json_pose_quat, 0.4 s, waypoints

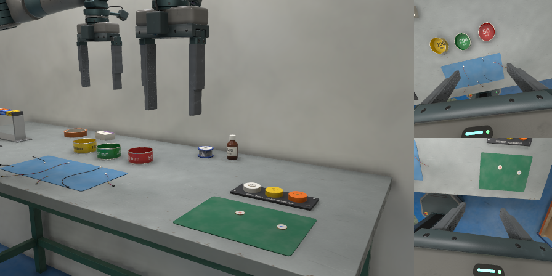R 405 -528 245, -1 0 -100, 0 -100 0, 94. L 594 -94 251, 0 0 -100, 0 -100 0, 128. Camera -103 -972 339, 79 57 -22, 59 -81 0
{"right": {"position": [0.405, -0.528, 0.245], "rotation": [0.001, -1.000, 0.000, 0.003], "gripper": 0.094}, "left": {"position": [0.594, -0.094, 0.251], "rotation": [0.001, -1.000, 0.000, 0.001], "gripper": 0.128}}

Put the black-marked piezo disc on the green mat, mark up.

{"right": {"position": [0.520, -0.537, 0.191], "rotation": [0.002, -1.000, 0.001, 0.001], "gripper": 0.072}, "left": {"position": [0.595, -0.094, 0.250]}}
